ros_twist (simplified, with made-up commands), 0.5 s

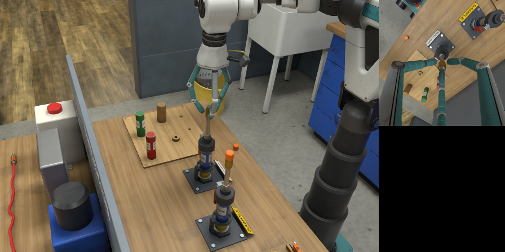R 468 -112 255, 0 0 -100, 97 25 0, 27, tips 0 -20 199, 17 10 199, -17 10 199. Base. Camera 842 607 804, -32 -73 -60, -92 38 2

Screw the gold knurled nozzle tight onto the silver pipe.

twist: {linear: {x: 0.000, y: 0.000, z: 0.000}, angular: {x: 0.00, y: -0.02, z: 2.15}}
gripper: {position: 0.027}
thumb: {thumb_x: 0.000, thumb_y: 0.000, thumb_z: 0.000}
index: {index_x: 0.000, index_y: 0.000, index_z: 0.000}
middle: {middle_x: 0.000, middle_y: 0.000, middle_z: 0.000}
cmd_vel: {linear: {x: 0.000, y: 0.000}, angular: {z: 0.000}}
